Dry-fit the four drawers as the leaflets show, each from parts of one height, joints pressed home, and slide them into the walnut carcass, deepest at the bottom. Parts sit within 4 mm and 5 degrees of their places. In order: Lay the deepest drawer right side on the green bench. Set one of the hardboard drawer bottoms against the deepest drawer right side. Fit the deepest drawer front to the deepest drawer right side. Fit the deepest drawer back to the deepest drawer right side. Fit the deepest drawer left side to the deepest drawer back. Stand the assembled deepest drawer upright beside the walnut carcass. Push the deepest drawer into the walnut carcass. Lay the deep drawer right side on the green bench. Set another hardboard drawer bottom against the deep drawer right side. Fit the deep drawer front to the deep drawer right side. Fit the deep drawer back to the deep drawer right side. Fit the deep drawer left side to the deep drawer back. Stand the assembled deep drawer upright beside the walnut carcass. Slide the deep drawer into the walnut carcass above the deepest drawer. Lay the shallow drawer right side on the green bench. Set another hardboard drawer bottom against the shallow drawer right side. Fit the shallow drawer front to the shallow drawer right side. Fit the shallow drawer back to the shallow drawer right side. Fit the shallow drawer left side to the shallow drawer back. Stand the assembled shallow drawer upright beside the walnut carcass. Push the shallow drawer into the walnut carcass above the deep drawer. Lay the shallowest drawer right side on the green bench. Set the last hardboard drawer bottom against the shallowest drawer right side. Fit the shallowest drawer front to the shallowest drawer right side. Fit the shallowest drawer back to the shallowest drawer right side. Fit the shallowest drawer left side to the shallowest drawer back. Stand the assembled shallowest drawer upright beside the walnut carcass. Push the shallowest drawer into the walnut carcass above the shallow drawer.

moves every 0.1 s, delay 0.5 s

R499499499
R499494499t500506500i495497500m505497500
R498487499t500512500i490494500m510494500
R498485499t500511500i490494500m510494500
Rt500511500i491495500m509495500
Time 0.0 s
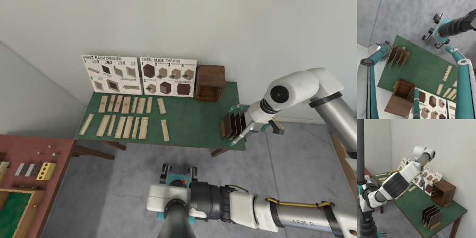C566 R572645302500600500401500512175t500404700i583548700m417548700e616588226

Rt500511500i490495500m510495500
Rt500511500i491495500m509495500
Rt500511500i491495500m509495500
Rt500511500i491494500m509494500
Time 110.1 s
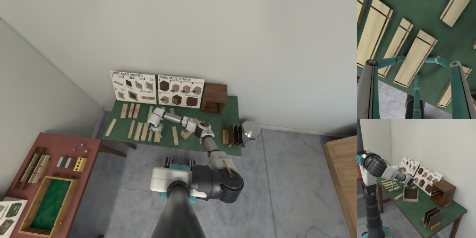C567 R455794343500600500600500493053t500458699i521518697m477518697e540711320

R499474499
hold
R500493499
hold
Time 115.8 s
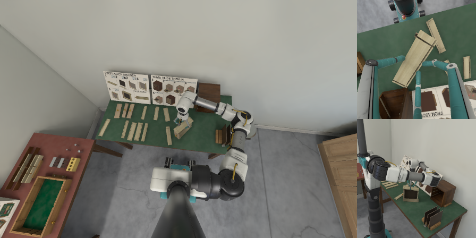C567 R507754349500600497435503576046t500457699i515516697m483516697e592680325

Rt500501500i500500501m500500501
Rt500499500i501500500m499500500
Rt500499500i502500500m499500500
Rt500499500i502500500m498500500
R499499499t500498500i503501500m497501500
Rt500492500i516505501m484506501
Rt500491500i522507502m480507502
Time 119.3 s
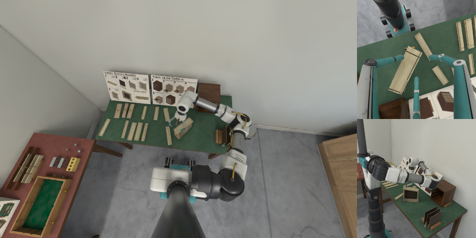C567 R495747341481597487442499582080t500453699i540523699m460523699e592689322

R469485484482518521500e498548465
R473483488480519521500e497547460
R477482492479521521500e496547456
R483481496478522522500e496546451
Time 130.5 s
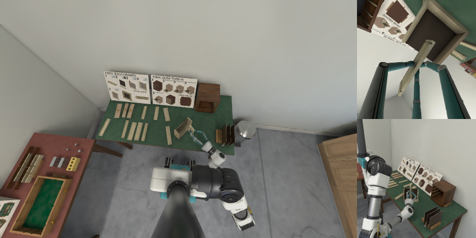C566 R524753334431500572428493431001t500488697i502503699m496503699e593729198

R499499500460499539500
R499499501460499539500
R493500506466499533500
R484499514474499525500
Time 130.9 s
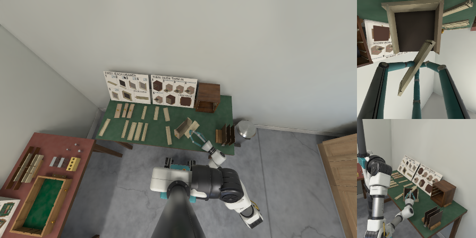C566 R524753334429500571447433447001t500488697i502503699m496503699e603725202

R476500522484499515500
R471500527
R470501527
R472501525
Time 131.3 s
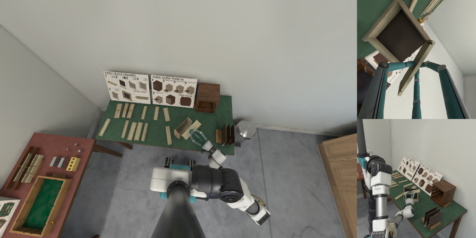C566 R524753335428500569486402486001t500488697i502503699m496503699e610721208

R479500518
hold
hold
hold
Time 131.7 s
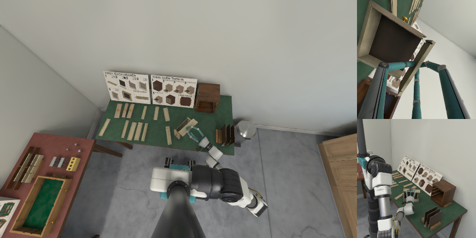C566 R515754343427500569500400500001t500488697i502503699m496503699e608727216

hold
hold
hold
R499499499
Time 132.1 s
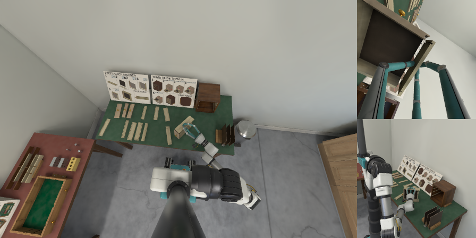C566 R510754347427500569500400500001t500488697i502503699m496503699e605731221

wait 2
R499501499503498503500
R499502499506497505500
R499503500507496507500
R499502500507496506500
R499501500505497504500
hold
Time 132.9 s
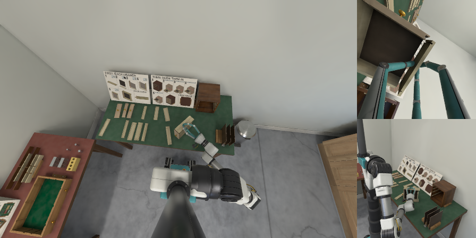C566 R510754347427499568500400499001t500488697i502503699m496503699e605731221

hold
hold
hold
R498500500499501501500
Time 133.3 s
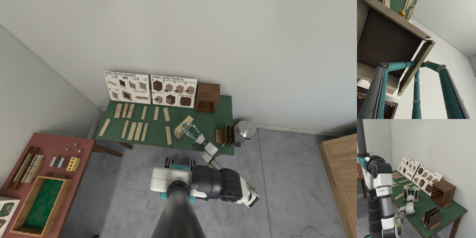C566 R510754347425489565507401492001t500488697i502503699m496503699e604733224

R497501501498501503500
R497502501
R497503501
R498502500499500501500
hold
R499499499
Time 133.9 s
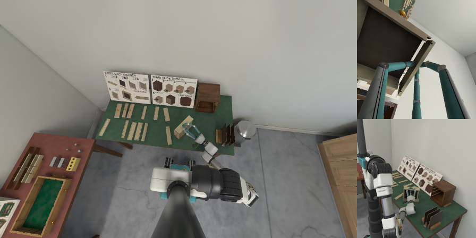C566 R510754347425488565509401491001t500488697i502503699m496503699e603733224

hold
hold
hold
R499501500
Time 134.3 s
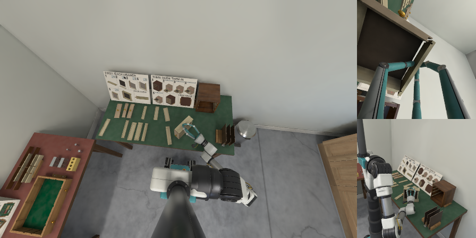C566 R510755347425487565511401493001t500488697i502503699m496503699e602734224

R500502500501500499500
R499503499
R499503499501500499500
R499503499501500498500
R499503500502500498500
R499504500502500498500
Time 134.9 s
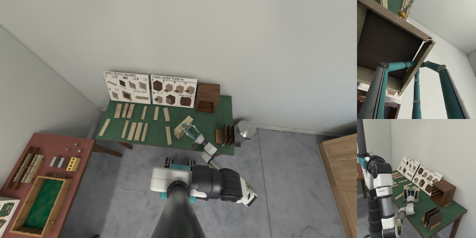C566 R510756347425487565511401493001t500488697i502503699m496503699e602734225

R499505500
R499506500
R499507500500501499500
R499509500
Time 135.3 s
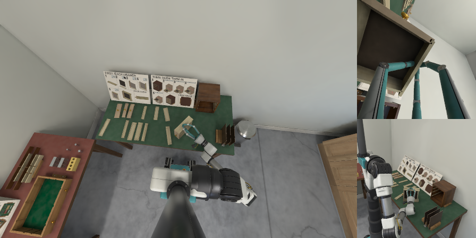C566 R510757347425487565509401491001t500489697i502503699m496504699e602734225

R500510500
R500511500t500534484
R500512500
R499513500
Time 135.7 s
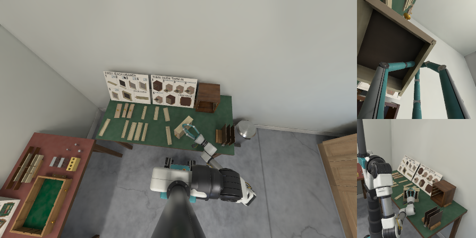C566 R510758348425486565509401489002t500490697i502505699m496505699e601735225

R499514500
R499515500498500498500
R500516500
R500517500
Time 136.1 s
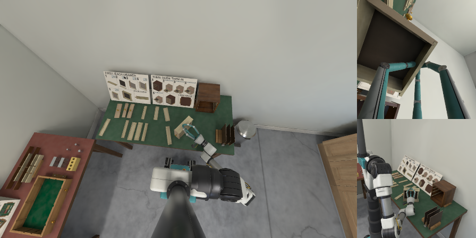C566 R510759348425486565509401488003t500493696i502507700m496507699e600736226

R499499501499500500500i454464465
R500498500498500499500
hold
R499501500499500499500
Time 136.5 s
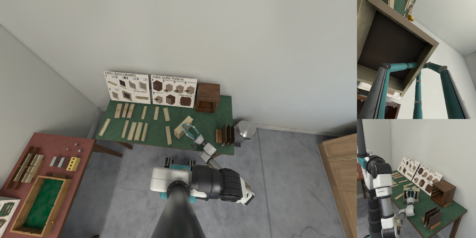C566 R509760348425485565509401488005t500496695i502511700m496511699e600736227

hold
hold
R500501500499500499500t500530485i455468466m544469468
Rt500518492i470476479m530477481
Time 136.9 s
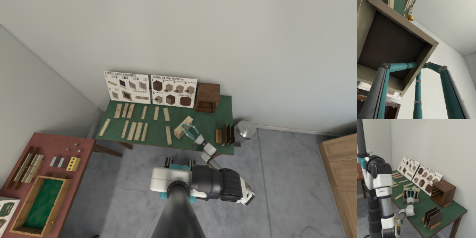C566 R510759348425486565509401489003t500494695i502509700m496509699e600735225

R501500499t500497500i498493494m503492495
R500499499499500499500t500484504i517504500m485503501
Rt500482504i518505501m484505501
R500499499t500486503i516504502m485504502
R500497499t500497501i509502501m493502501
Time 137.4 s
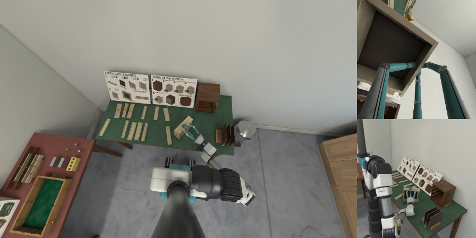C566 R510759348425486565509401489003t500494695i502508700m496508699e601735225

R500495500t500501500i502500500m498501500
R499495500
R499495499m501500500
Ri499500500
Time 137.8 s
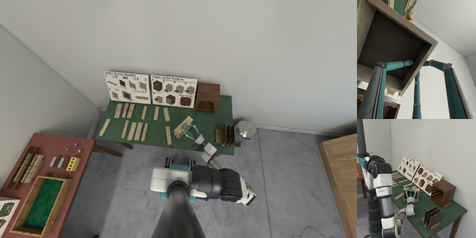C566 R510759347425487565508401490032t500476699i518512699m482511699e602735225

R499498499
hold
hold
hold
